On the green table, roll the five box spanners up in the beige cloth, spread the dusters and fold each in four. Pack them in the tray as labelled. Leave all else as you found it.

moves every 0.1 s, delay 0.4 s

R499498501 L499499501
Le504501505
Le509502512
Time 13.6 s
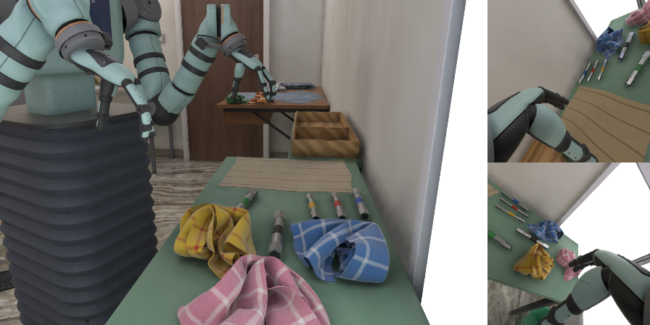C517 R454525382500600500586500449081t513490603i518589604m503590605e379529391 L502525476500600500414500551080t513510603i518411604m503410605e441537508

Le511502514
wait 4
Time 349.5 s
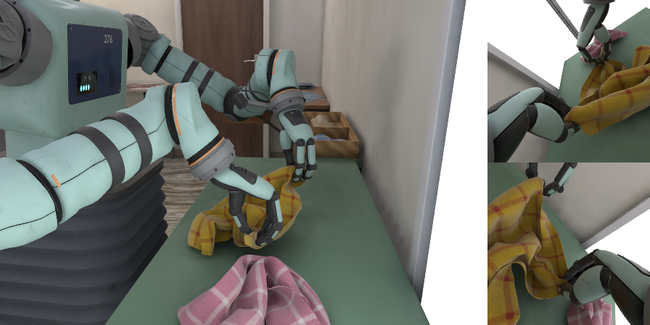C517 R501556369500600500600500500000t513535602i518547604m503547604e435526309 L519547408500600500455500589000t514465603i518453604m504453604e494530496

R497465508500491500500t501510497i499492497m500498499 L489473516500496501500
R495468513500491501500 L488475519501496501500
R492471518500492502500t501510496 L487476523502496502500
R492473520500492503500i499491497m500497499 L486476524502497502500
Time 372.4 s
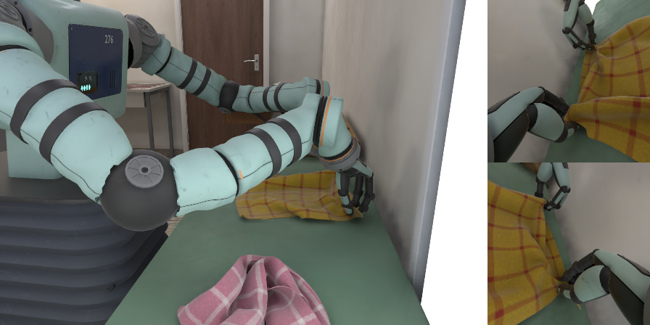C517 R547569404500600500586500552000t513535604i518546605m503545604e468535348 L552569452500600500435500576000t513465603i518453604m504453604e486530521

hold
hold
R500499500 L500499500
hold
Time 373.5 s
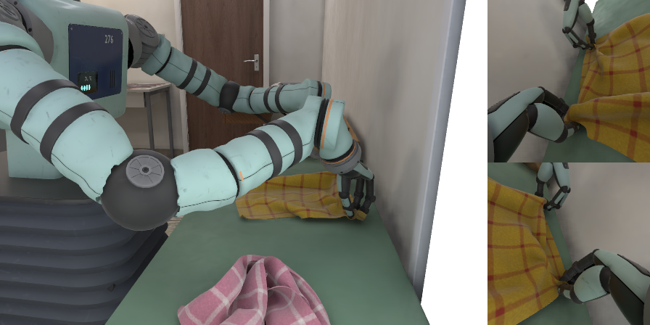C517 R547569404501600500586500552000t513535604i518546605m503545604e468535348 L552569452500600500435500576000t513465603i518454605m504453604e486530521

R499499499t500503499i499497498m500501500 L499498501t499500500i499500500m499499501
R499498498t499491501i499506500m500508501 L500497501t499509501i500494500m499494501
R500498498t499495501i499502500m500503501 L501498501t500506502i500497501m500497501
R500498498t500489501i500508500m500507501 L501498502t500511501i500492500m500493500
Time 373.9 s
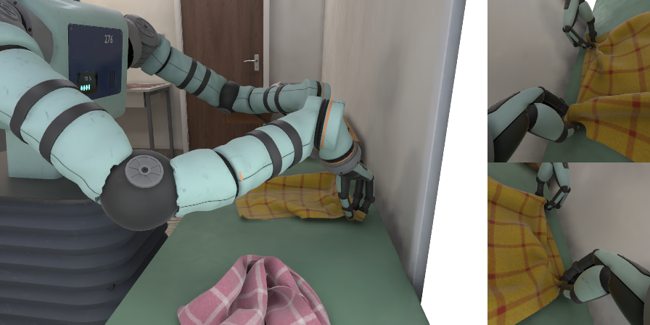C517 R546569404500600500586500552000t513535603i518546605m503545604e468535348 L552569452500600500434499575000t513465603i518453605m504453604e486530521

R499498498t500496500i500502500m500502500 L501498502t500504500i500497500m500498500
R499498497t500493500i500507500m500507500 L501498501t500507500i500492500m500493500
R500498497t500499500i500501500m500502500 L500498501t500502500i500498500m500498500
R500499497t500494500i500506500m500506500 L500498501t500506500i500494500m500494500
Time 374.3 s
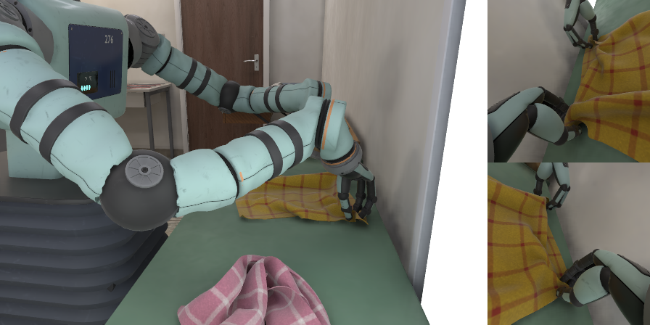C517 R547569403500600500586500552012t513527604i518552605m503552605e468535348 L553569453500600500434499575014t513474605i518447605m504447605e486530522

Rt500498500i500502500m500501500 L501498502t500502500i500499500m500499500
R499498498t500493500i500507500m500506500 L501498502t500506500i500494500m500494500
R500498497t500498500i500501500m500501500 L501498501t500502500i500499500m500498500
Rt500494500i500506500m500506500 L501498501t500506500i500494500m500494500
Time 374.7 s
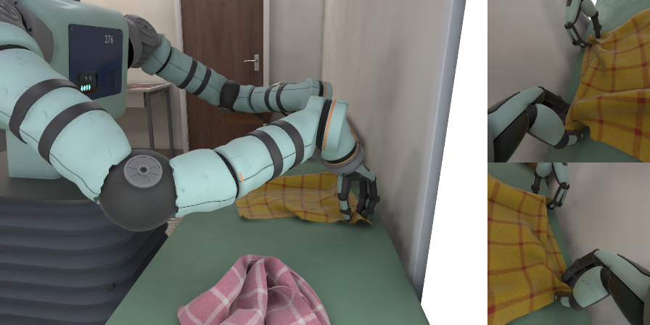C517 R547569402500600500586500552020t513523604i518555605m503556605e468535347 L554569454500600501434499575023t513478604i518443605m503443605e486530522

R500499498t500498500i500501500m500502500 L501498501t500502500i500499500m500499500
R500499497t500494500i500506500m500506500 L501498502t500506500i500494500m500495500
Rt500498500i500501500m500501500 L500499502t500502500i500499500m500499500
R499498498t500494500i500506500m500506500 L500499502t500506500i500494500m500494500
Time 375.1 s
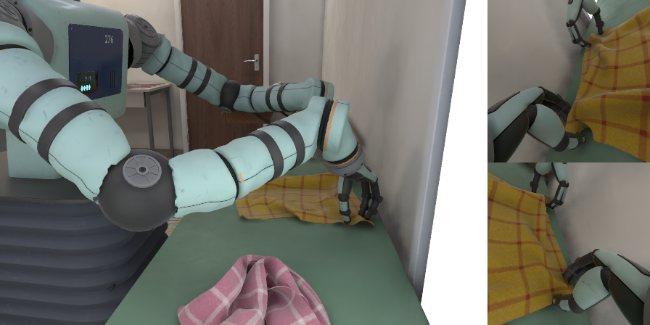C517 R547569401500600500586500552032t512518604i518561605m503561605e468535347 L555569454500600500434499575034t512484604i518437605m503437605e486530522

R499498497t500499500i500501500m500502500 L501498501t500501500i500499500m500499500
Rt500494500i500506500m500506500 L501498501t500506500i500494500m500494500
R500499498 L501499501
L500499501
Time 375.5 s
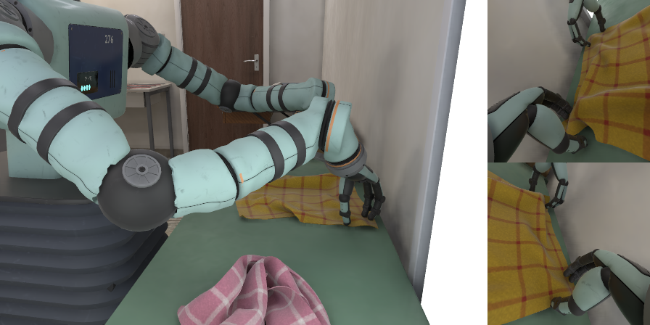C517 R548569400500600500586500552038t512514604i518565605m503565605e468535347 L555569455500600500434499575040t512487604i518434605m503434605e486529522

R499498499
Rm500501500
L499498500
hold
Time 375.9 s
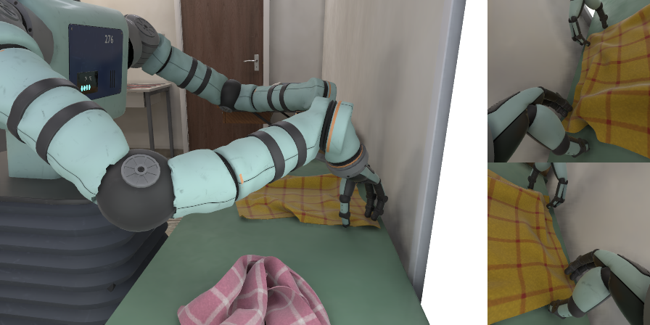C517 R548569400500600500586500552049t512508604i518570605m503570605e468534346 L556569456500600500434499575052t512493604i518428605m503429605e487529522

R498493500500502500500 L498493500500498499500
R497487501500504500500t501499500i500501500m500501500 L498487500500496499500
R497484501500505499500 L498484500499496500500
R496484501500505499500i500501500m500501500 L498485500499496500500
R489489502500509500500t500499500i500501500m500501500 L497489498500493500500
R481494504500514500500t500499500i500501500m500501500 L496494497500490500500
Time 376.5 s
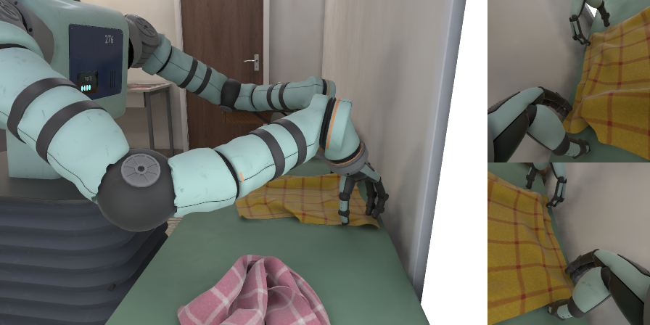C517 R547566400500600500588500548051t513508604i518571605m503571605e468534346 L556566456500600500432500573052t512493604i518428605m503428605e487528523

R476497505500516500500t500498500i500501500m500501500 L495497497500488500500
R475498506500517500500i500501500m500501500 L494498498500488500500m500499500
R475498506500517501500i500502500m500502500 L494498498500488500500
R476498506500517501500t500499500 L495498498500488500500
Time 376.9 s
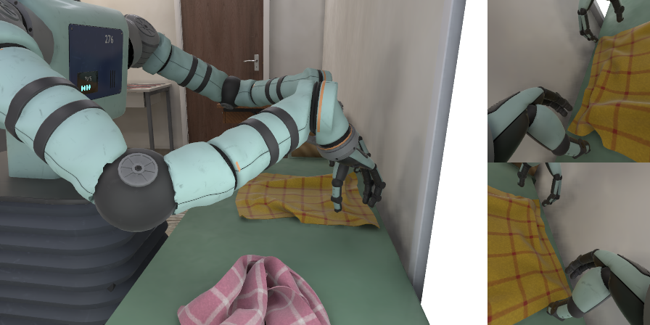C517 R543562401500600500593500536053t513507604i518572605m503572605e467535345 L555563455500600500425500566052t512493604i518428605m503428605e487527524

R476498507500517500500t500498500 L495498497500488500500
R476498506499517500500i500501500m500501500 L495498497500488500500t501501500i500499500
R475498506499517501500i500501500m500501500 L495498498500488499500
R476498506500516501500i500501500 L495498498500489499500
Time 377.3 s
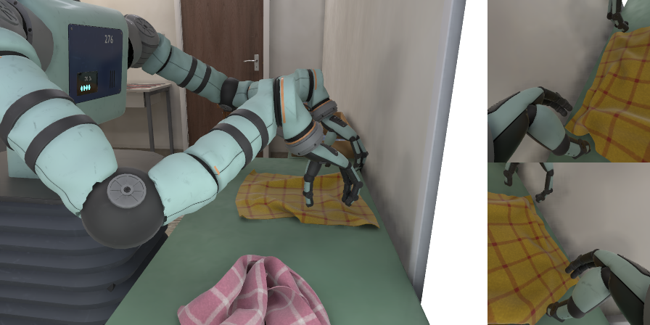C517 R531562404500600501600500507056t513505604i518574605m503574605e463541347 L553562455500600500412500548053t512493604i518428605m503428605e486528523

R484502504500511500500 L496502498500492500500
R493508502 L497506499
R497511500499501501500 L499508499501499500500
R498510500 L499509499
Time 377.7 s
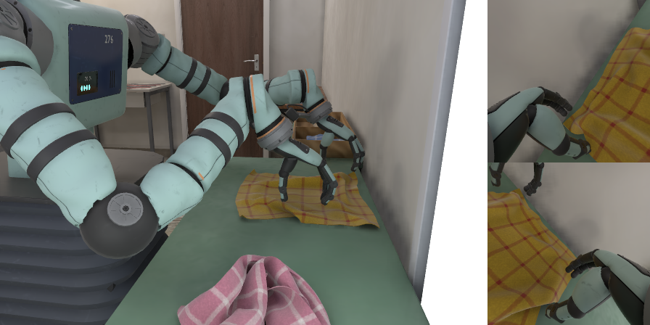C517 R521562406501600501598500482058t513504604i518575605m503575605e458548355 L551562454501600499405501532054t513494604i518428605m503428605e486530522

R498510500500501500500 L498509500500499500500
R498510500 L498507500
R498506500 L499504500
hold
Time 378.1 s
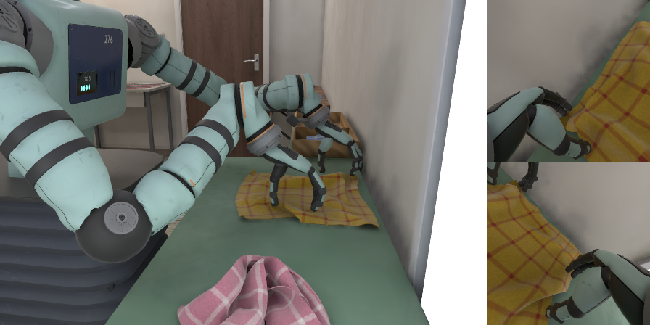C517 R520567407500600500598500479058t513504604i518575605m503575605e456550356 L551567454500600500405500530054t513494604i518428605m503428605e485532521

hold
hold
L499499499
R500499499
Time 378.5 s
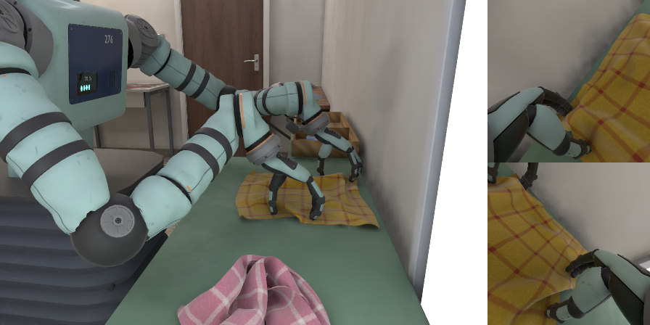C517 R520569407500600500598500479058t513504604i518575605m503575605e455551355 L551569454501600500404501529054t513494604i518428605m503428605e484533520

R500500499m501501501 L499500499
L499501499
L499501500
L499501500500500501500
R499501499t500498500i500502500m500504500 Lt500501500i500499500m500498500
R498501499t500499500i500501500m500502500 L499501501m500499500
R497500499t500496500i500503500m500506500 Lt500503500i500497500m500497501
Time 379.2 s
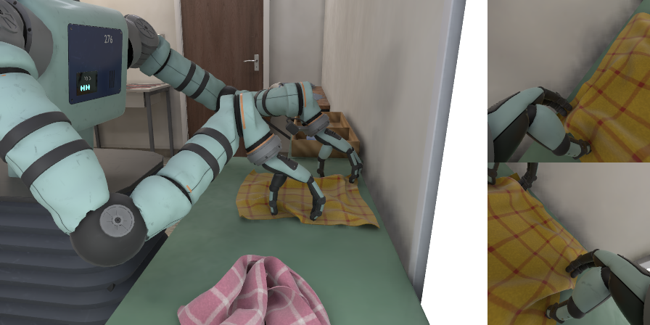C517 R520569407500600500598500479059t513504604i518575605m504575605e455551355 L551569453501600500404501529054t513494604i518427605m503428605e484534520

Rt500498500i499500500m499503500 L500501502t500501500i500499500m500499501
R498501499t500494500i500504500m499507500 Lt500505500i500497500m500496501
R497501499t500497500i500501500m499504500 L500501502t500502500i500499500m500497501
R497501499t500493500i500505500m500508500 L500501503t500505500i500497500m500494501
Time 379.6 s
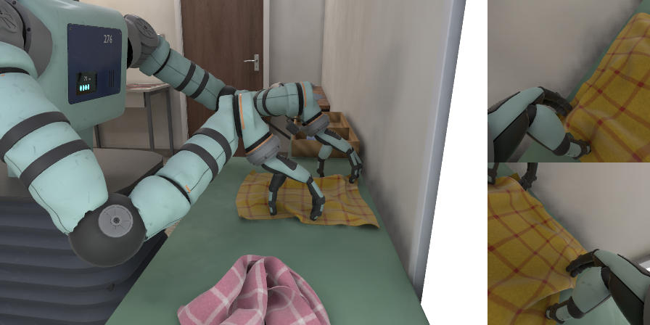C517 R520569406501600500598499479061t513503604i518576605m504576605e455551355 L551569454500600500404500529055t513494604i518427605m503427605e484534520

R497501499t500496500i500502500m500504500 L500501503t500503500i500500501
R497501499t500493499i500505500m500507500 L500501502t500505500i500498500m500493500
R497501499i500503500 L500501502
R497501499t500493498i500504500m500506500 L500501502t500504500i500498500m499493500
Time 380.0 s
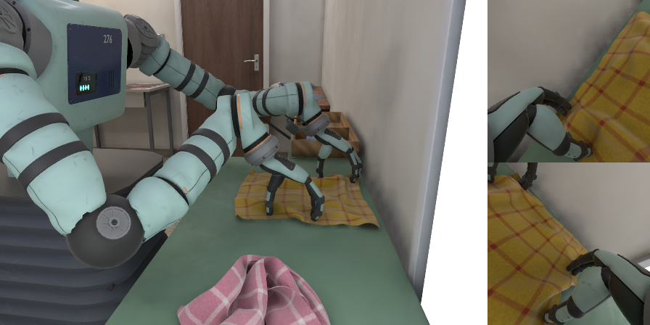C517 R519569406501600500598499479070t513498605i518579605m503582605e454551354 L551569454500600500404500530060t513497604i518424605m504425605e484533521

R497501499t500497499 L500501502i500498500m499494500
R497501499t500499500i500502500m499505500 L500501502i500498500m499494500
R497501499i500503499m499505500 L500501503t500502499i500497500m499495500
Li500498500
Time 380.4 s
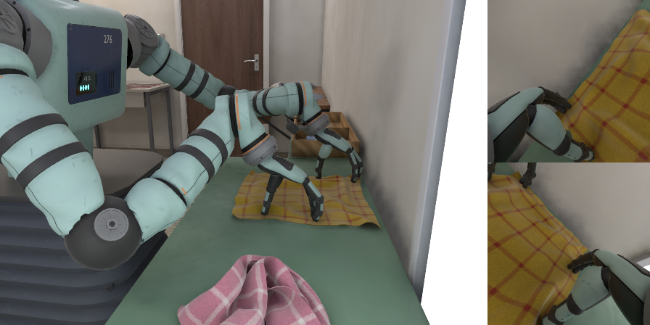C517 R518569406500600500598500479081t513491604i518585605m504588605e453552354 L551569455500600500404500529068t513502605i518422605m504420605e484533521

R498500499m499501500 L500501502
R498500499 L500501502m500498501
R498501499t500499500m500498501 Lm500499501
Rm500497501 Lt500500501m500500501
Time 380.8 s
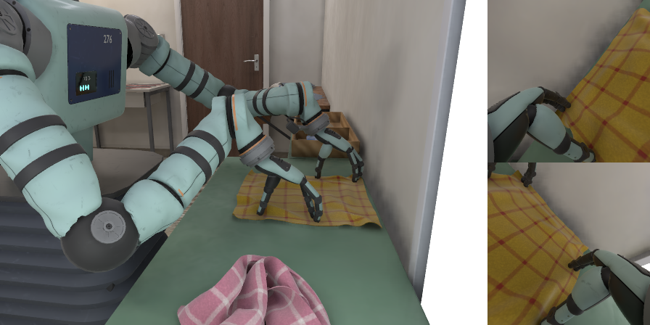C517 R517570406501600500598499479081t513490603i518588605m503594605e452552354 L551569456500600500404500530074t513504604i518419605m503416605e484533522

Rm500496501 Lt500498501m499501501
Rt500498499m500495501 Lm499499500
Rm500495501 Lt500493501i500503500m500501500
Rm500494501 Lt500488501i500506501m500503500
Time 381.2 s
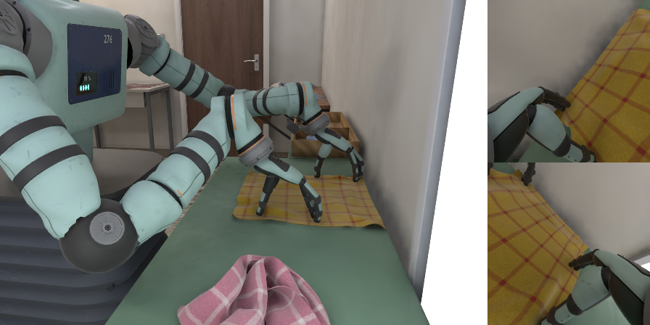C517 R517570406501600500598499479081t513490603i518589604m503594605e452552354 L552569456501600500404501530076t513505604i518418605m504415605e484533522

R499497500t500501501i500498501m499491501 L499498501t500483501i499509501m500505500
R499490500t500502501m499491501 L499491501501499501500i499508501m500506501
R500483500t500504501i500497501m500495500 L499484500t500492500i500505500
R500480500500500501500t500510502m501501500 L498480500500499500500t500511499i500493499m500501500
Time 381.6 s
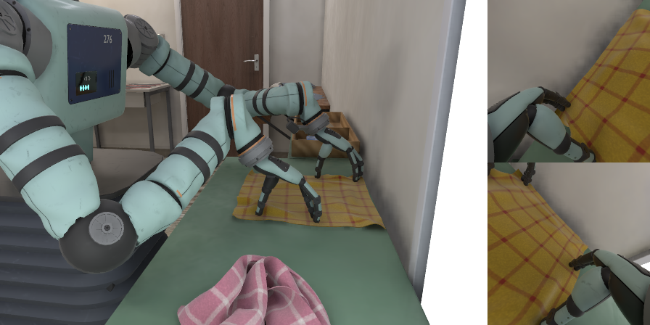C517 R517570405501600500598499479081t513489603i518589604m504593605e452552354 L552569456500600500404501530072t513502605i518420605m504415605e484533522

R500483500t500504501m501499500 L495482500500498500500t500512499i501493499m500501499
R503489498500499500500t500502501i500497501m500499500 L489489501500497500500t500509499i500495499
R506494497t500504501i500497501m500497500 L485494502500497500500t500501500i500501500m500503500
R507496497500498500500t500503500i500497500m500497500 L484495503500498500500t500497500m500501500
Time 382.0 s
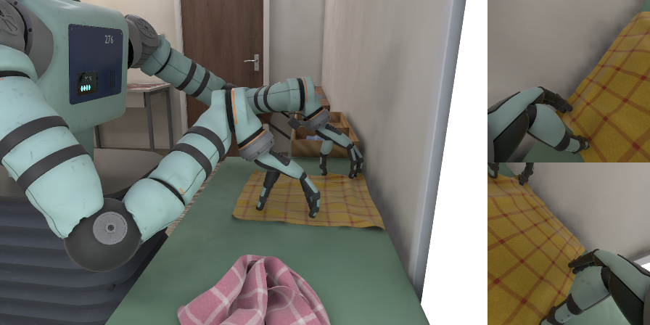C517 R517565405500600500598500479081t513492604i518587605m503585605e453553357 L552565457499600500404499529051t513488606i517429606m504421606e485531523

R507496497i500494499m500495500 L484495503500498500500t500500499i500501500m500501500
R507495497500498500500t500501499i500493499m500495500e508492494 L484496502500497500500t500497500i500503500m500504500
R507496497t500505499i500492499m500495500e508492493 L484496502501497501500i500502500m500502500
R506496497500498500500t500503500i500495500m500495500 L484496502501497501500t500499500i500499500
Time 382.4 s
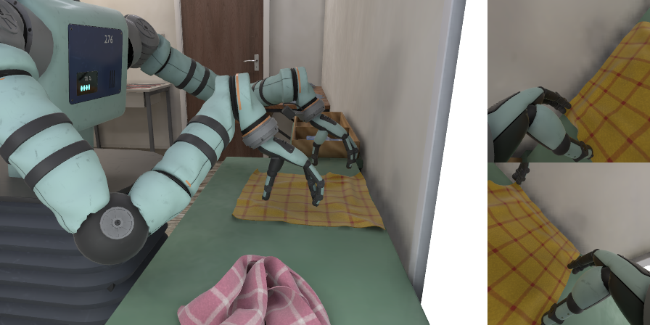C517 R519561405499600500598501480074t513498605i518584606m504583605e456551357 L547561458500600500403500525063t513498605i518423606m504422605e483531525

R506495497t500506500i500494500m500495500 L484496502500497500500t500496500i500503500m500505500
R507496497500498499500i500495500m500495500 L484496503500498500500
R506496498m500495500 L486496502500498500500t500496500m500505500
Rt500504500m500495500 L492497501t500497500i500504500m500503500
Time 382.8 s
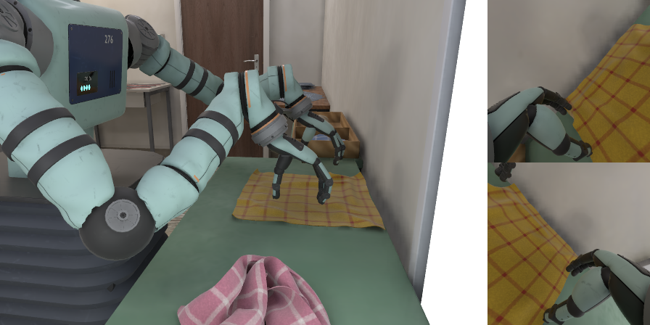C517 R523560404499600500599501483062t513502605i518574605m504577605e458548355 L540560459500600501402499521058t513496605i518425606m504425605e481531528

Rt500504500 Lt500499500i500501500m500501500
Rt500502500i500498500m500499500 Lt500494500i500504500m500502500
Rt500507500i500495500m500498500 Lt500501500i500499500m499500500
R499501499t500501500i500499500m500499500 L500501499t500495500i500504500m500502500
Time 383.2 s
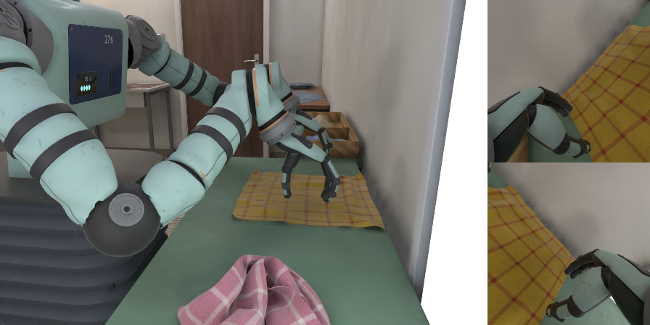C517 R526559403500600500599500485052t513506605i517569605m504571605e460546354 L534559460500600500401500517050t513492605i518428606m504430605e480532530

R499506500501501500500i500502500 L502506499500501500500t500501500i500501500m500499500
R499510501501502500500m500501500 L504510499m500499500
R499511500500502500500 L504511498500502500500m500499500
R499511500 L504510498
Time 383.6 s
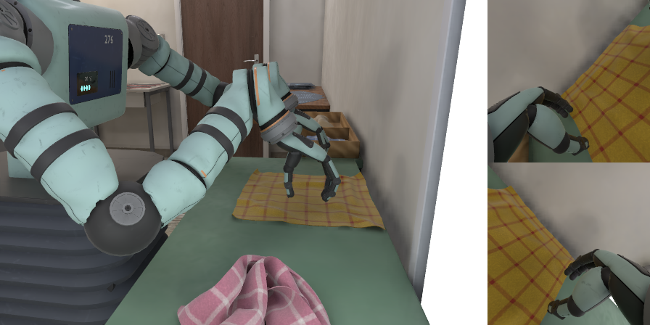C517 R526559403500600500599500485043t513512605i517566605m504568605e460546354 L534559460500600500401500517045t513489605i517431606m503432605e480532530

R499510500 L501509499
R499510500 L499509500
R499509499 L499509500
R499507499 L499507499
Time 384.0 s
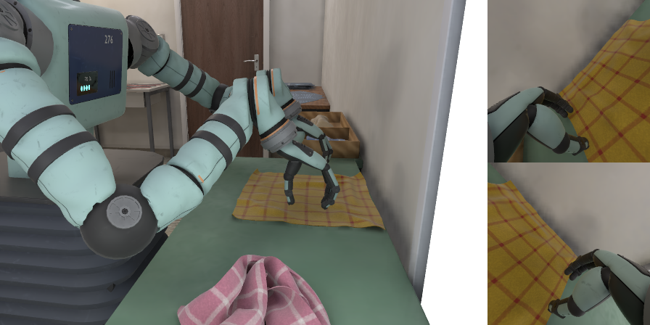C517 R526564403499600500599501483046t513510605i518568605m504569605e458548354 L536564460499600500402499519045t513489605i517432606m503431605e479534529

L499503500
hold
hold
hold
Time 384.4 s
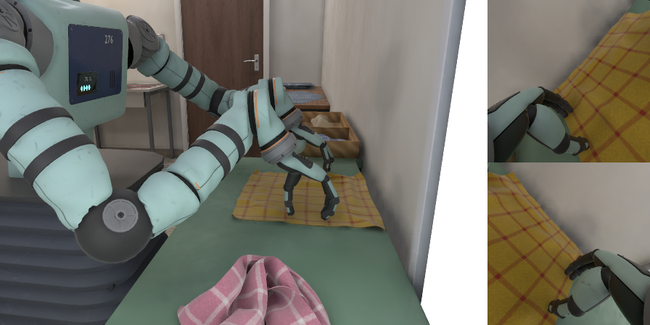C517 R526569403499600500599501483047t513510605i517569605m504569605e457549353 L537569459499600500402499519045t513490605i517432606m503431605e477535528

R499500500500501500500 L499499499
L499500499
R499501499 L499501500
R499501499m499500500 Li500499500
hold
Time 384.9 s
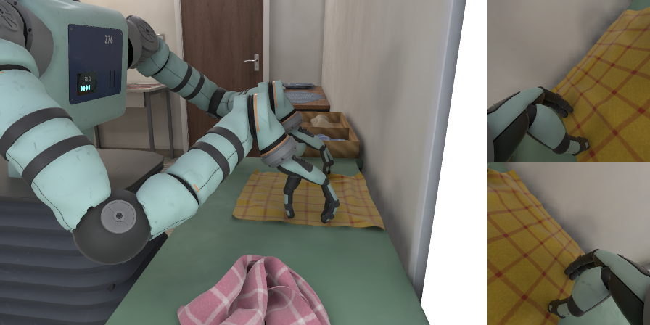C517 R526569403500600500598500482046t513510605i517569605m504569605e457549353 L537569460500600500402499519045t513490605i517432606m503431605e477536528

Rt500502500i500498500m499499500 L499501499t500499500i500501500m500502501
R499501500t500506499i500496500m500499500 Lt500495499i500503499m500502500
Rt501514498i500491499m500496500 Lt501488498i500508499m500504499
R499501499t501520496i500488498m500493499 L499502500t501482497i500511498m500506499
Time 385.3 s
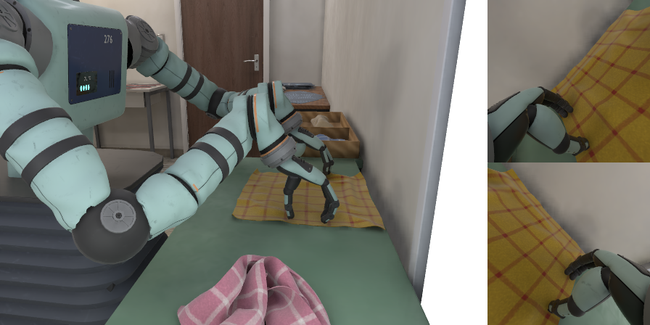C517 R526569403500600500598500482046t513510605i517568605m503569605e457549353 L537569460500600500402500519045t513490605i517432606m503431605e477536528

Rt501515498i500490499 L499501500t501487498i500509499m500506500
R499501500t500506499m500495500 Lt500494499
Rt500499501i500498501m500497501 Lt499501501i500502501m500503501
R499501500t499496501m500497501 L499501500t499511502i500494501m500500501
Rt499496502i500500501 Lt499513502i500490501m500496501
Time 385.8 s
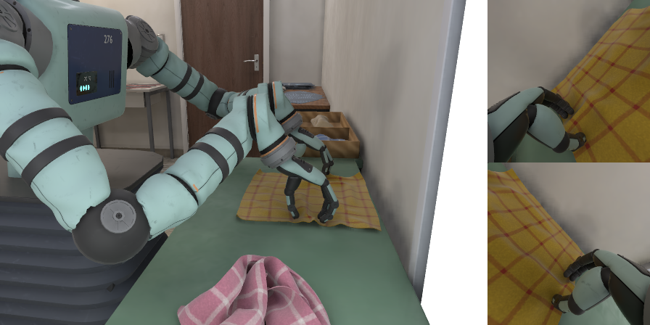C517 R526569403500600500598500482023t514525602i517559604m503564604e457549353 L537570459500600500402500519025t514476603i517440604m503436604e477536528

R499499500500500500500 L499499500500500500500i501489501m500495501
Rt500499501i500499500m500498501 L500499500t500508501i501491501
Rt500501500 Lt500506500m500496501
Ri500498500m500498500 Lt500504500i500497500
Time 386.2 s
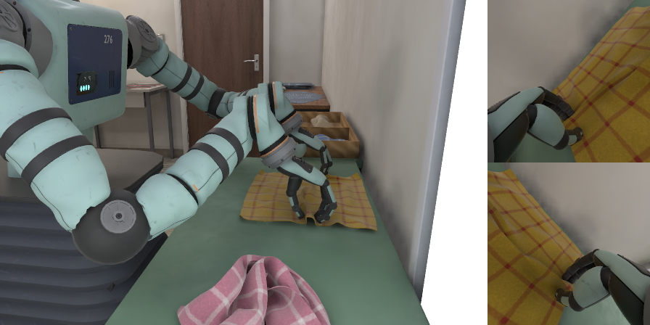C517 R526569403500600500598500482019t513526603i517556605m503559604e457549353 L537569459500600500402500519026t513479604i517441605m503439604e477536528

Rt500502500m500498500
Lt500500501i500499500
Lt500498500i500502500
Rt500499500 Li500504500m500499501
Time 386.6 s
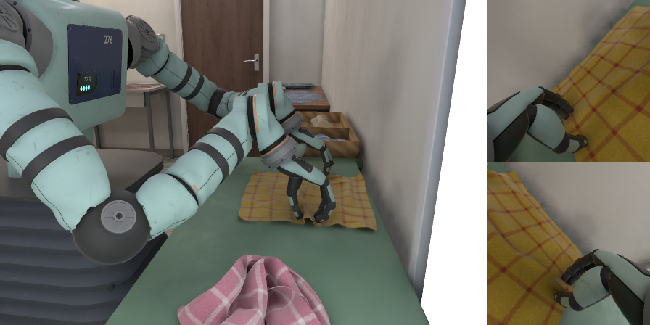C517 R526569403500600500598500482019t513525604i517555605m503557605e457549353 L537569459500600500402500519042t513487604i518432606m504434605e477536528

Lt500498500
L499501500t500498500
Ri501500500 Lt500499500
L499502500m500499501
Ri500501500
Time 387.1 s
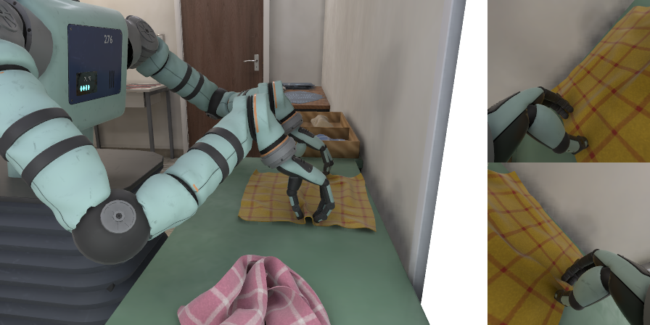C517 R526569403500600500598500482017t513526604i517554605m503556605e457549353 L537569459500600500402500519041t513487604i518433606m504434605e477536528

Lt500499500i500501500m500500501
Lt500496500i500503500m500501500
Rt500499500 Lt501492499i500506499m500503499
Lt501490499i500506499m500504499
Li500505499
Lt500491498i500506499m500504500
L500501499
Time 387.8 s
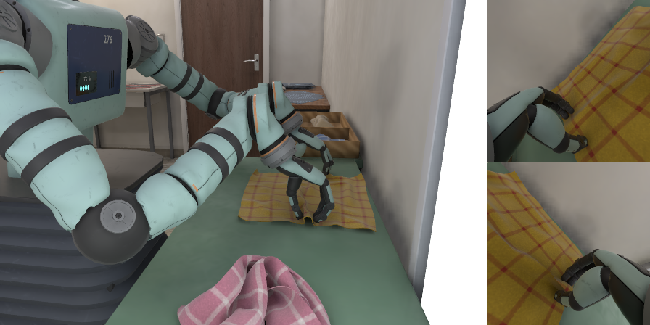C517 R526569403500600500598500482017t513525604i517554605m503556605e457549353 L537569459500600500402500519036t513485604i518437605m504435605e477536528

Lt500491498i499506499m500505500
L499501500t500496500i500503500
Lt500500501i500501501m500502501
L499501500t500503501i500499501
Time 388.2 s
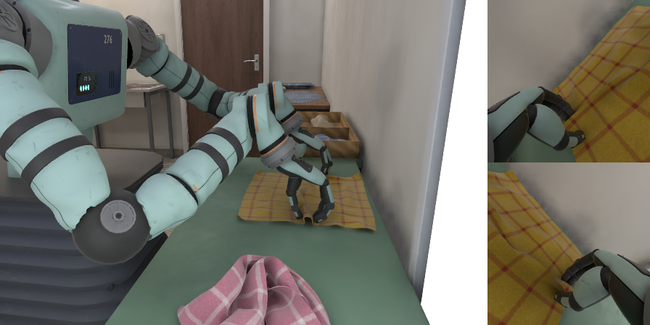C517 R526569403500600500598500482018t513525604i517554605m503555605e457549353 L537570459500600500402500519020t513475603i518444604m504440604e477536528

L499502500t500503501m500501501
hold
Lt500502501
Lt500503501i500498501
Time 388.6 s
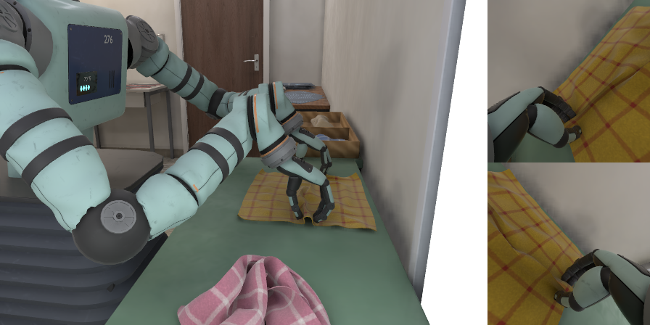C517 R526569403500600500598500482018t513525604i517554605m503555605e457549353 L537570459501600500402501519015t513473603i517447604m504444604e477536528

L499502500t500504501i500497501m500499501
Lt500505501
Li500497501
Lt500505501i500496501
Lt499505501
Lt499505501i501496501
Lt500503501i501498501
Rt500504500i500497500m500499500 L499502500t500500501i501500500
R500500500t501509498i500494499m500497500 Lt501493499i500504499m500502500
Rt501513496i500491497m500496499 L499501500t501487497i499508498m500504499
Ri500493498m500496499 Lt501486495i499509497m500505498
R499500499t500505499i500497499 Lt501491497m500504499
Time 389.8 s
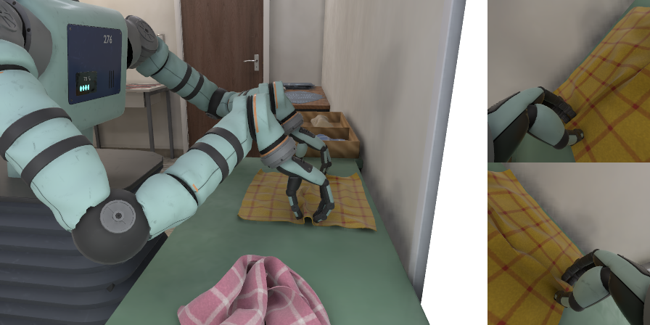C517 R526569403500600500598500482017t513525604i517554605m503555605e457549353 L537569459500600500402500519019t513476604i518445605m504444605e477536528

Rt500501500i500499500m500499500 Lt500498500i500502500m500501501
R498500500t499500500i500500501 Lt500501501i500500501
R499500500t499499501i500501501m500500501 L499500499t500502501i500500501
Rt499498501i500501501 L499501499t499503501
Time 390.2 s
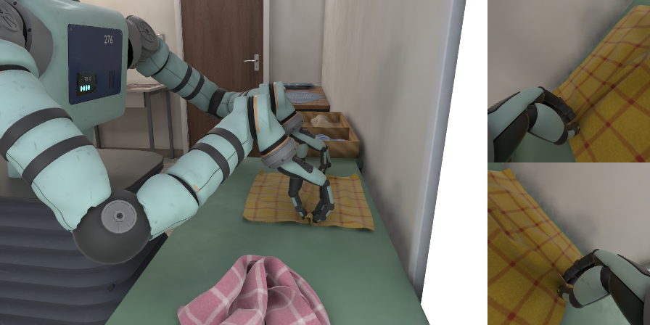C517 R526570403500600500598500482005t514533602i517548603m503552604e457549353 L538570459500600500402500519001t514465601i517453603m504449603e477536528

Rt499498501 Lt499503501i500499501
Ri500502501 Lt499503501i500498501
hold
Rt500503499i500499499m500498500 Lt500499500i501500500
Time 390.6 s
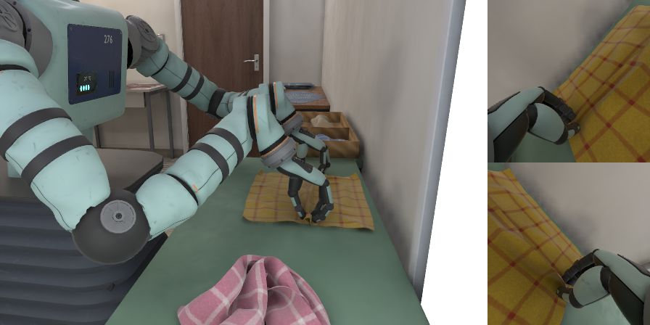C517 R526569403500600500598500482007t514531603i517548604m503552604e457549353 L537570459500600500402500519003t514467603i517453604m504450604e477536528

Rt500507498i500497499m500497500 Lm500501501
Rt501511496i500494498m500496499 Lt501494499i500503499m500502500
Lt501490497i499506498m500503499
R499500499i500495498 L499501500t501490496i499506498m500503499
hold
Rt500509497 Li500506498
hold
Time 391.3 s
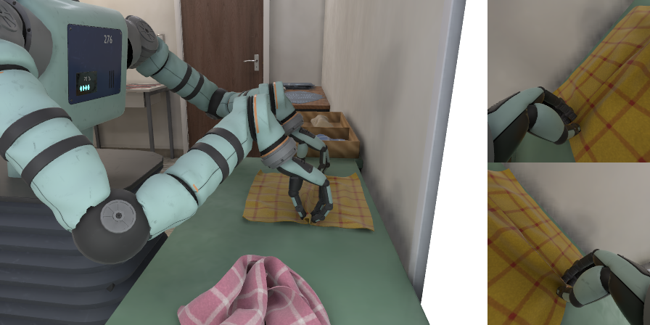C517 R526570403500600500598500482003t515533603i518546604m503550604e457549353 L537570459500600500402500519000t513465603i517454604m504451604e477536528

Rm501497500
Rt499509497i499494498
hold
R499498500m500498499 L499499500
R499495500 L499496500
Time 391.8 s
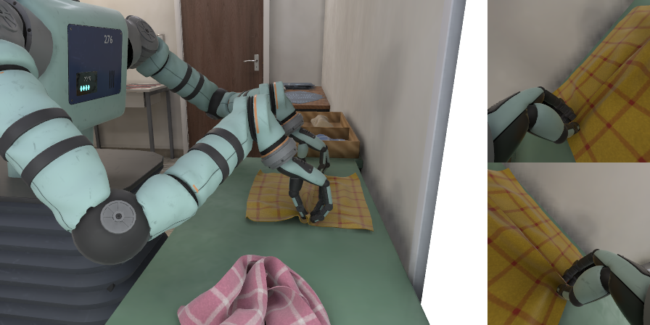C517 R526570403500600500598500482001t515534603i517547604m504548604e457549353 L538570459500600500402500519000t513466603i518454604m504451604e477536528

R499492500i500493498 L498493500
R499491500m500498500 L498491500
R499490500 L498489500
R500487500t500510496m500497499 L499487500
R500486499500499500500i500493497 L499485500
R500486499 L499485500
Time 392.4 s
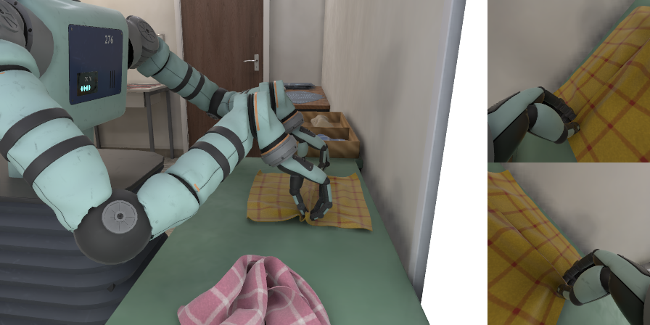C517 R526568403500600500598500482001t514534603i517547604m504548604e457549353 L537568459500600500402500519000t513466603i518454604m504452604e478535528

R501485499500499500500 L499485500
R500485499 L499485500
R500488499 L499489500
L499494500
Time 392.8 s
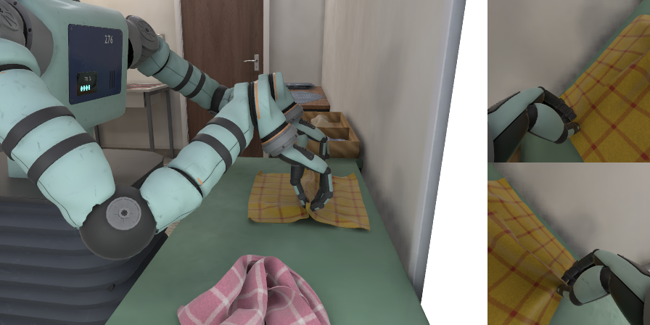C517 R527563403500600500599500483000t514534603i518547604m504547604e459548355 L537563460500600500402500519000t513466603i518454604m504452604e479533529

R499498499
Lm500503499
Li499506498
R499497500 L499497499
